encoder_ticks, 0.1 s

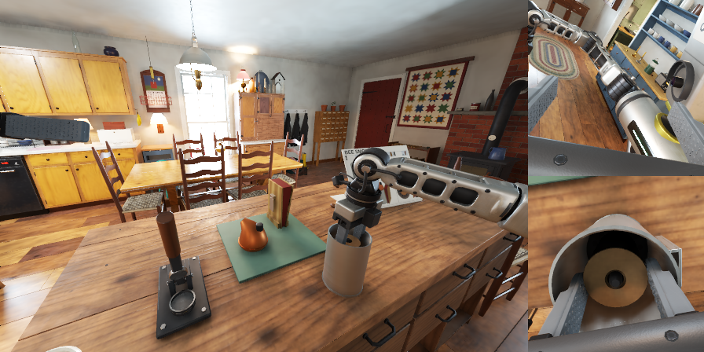R joints 105 84 -95 108 -88 94 20, 387 -420 129, 10 0 -99, 6 -100 0, 56. L joints 72 24 -20 95 -42 86 -10, 335 63 442, -48 -87 -7, -84 44 32, 110. Torso joints 475. Base. Camera 123 -43 442, 84 -43 -32, -46 -89 0
3241,3008,967,3274,1049,3113,2273,56,2862,2317,1824,3128,1575,3028,1939,110,475,0,0,2048

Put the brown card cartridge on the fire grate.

3240,3008,966,3274,1049,3111,2273,71,2863,2316,1824,3127,1575,3028,1939,110,475,0,0,2048
